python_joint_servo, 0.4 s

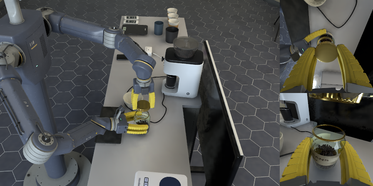R joints 67 47 -104 110 -22 -50 -56, 678 -153 67, 88 44 -19, 45 -89 0, 78. L joints 88 -11 -79 49 -140 120 126, 671 -156 183, 0 0 -100, 95 31 0, 63. Camera 803 -1148 1090, -11 76 -64, 99 16 2
right.servo_j([1.172, 0.819, -1.820, 1.912, -0.380, -0.873, -0.969])
right.gripper.move(0.078)
left.servo_j([1.535, -0.195, -1.386, 0.852, -2.437, 2.090, 2.204])
left.gripper.move(0.063)

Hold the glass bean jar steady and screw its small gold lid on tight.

right.servo_j([1.153, 0.811, -1.818, 1.890, -0.410, -0.864, -0.954])
right.gripper.move(0.069)
left.servo_j([1.510, -0.189, -1.418, 0.860, -2.409, 2.038, 2.238])
left.gripper.move(0.053)
